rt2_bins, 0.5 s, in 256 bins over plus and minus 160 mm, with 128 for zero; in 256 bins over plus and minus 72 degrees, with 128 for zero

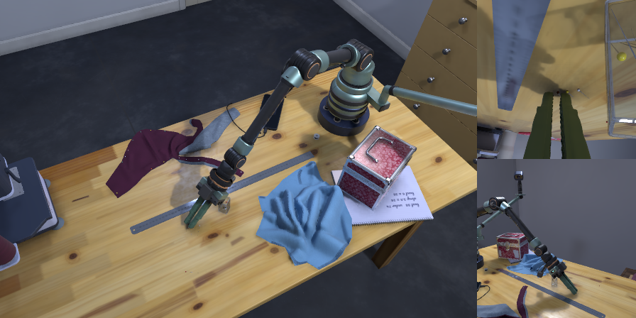R 656 151 776, 68 16 -71, -30 95 -8, 8. Camera 806 680 1771, -30 -53 -79, -89 46 3

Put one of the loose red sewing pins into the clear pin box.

0 128 128 126 128 128 129 226
